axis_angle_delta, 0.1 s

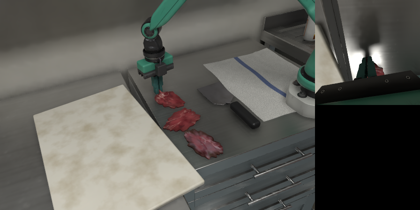R 484 100 14, 0 0 -100, -56 -83 0, 4. Camera 129 760 507, 39 -70 -60, -90 -42 -9

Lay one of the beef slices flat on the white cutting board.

position: -0.9 0.6 3.3; gripper: 0.7
